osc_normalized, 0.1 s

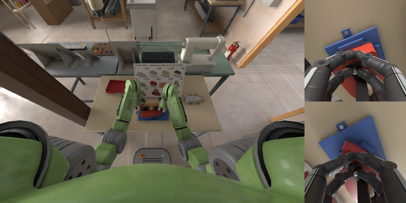R 449 -79 88, 5 11 -99, -92 40 0, 0, tips 18 -6 145, 18 5 145, -18 10 146, -18 -10 146. L 461 89 89, -5 -10 -99, 91 -41 0, 0, tips 18 6 146, 18 -6 146, -18 -10 146, -18 11 146. Base. Head 0 60. Camera 99 0 812, 50 0 -87, 0 -100 0

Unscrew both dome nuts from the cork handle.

[0.027, -0.001, -0.002, 0.002, 0.000, 0.351, 1.00, 0.000, -0.007, 0.003, 0.000, 0.009, 0.003, 0.000, 0.007, 0.003, 0.000, -0.006, 0.003, -0.025, -0.003, 0.001, -0.001, 0.000, 0.356, 1.00, 0.000, 0.000, 0.000, 0.000, 0.000, 0.000, 0.000, 0.000, 0.000, 0.000, 0.000, 0.000, 0.000, 0.000, 0.000, 0.000, 0.000]
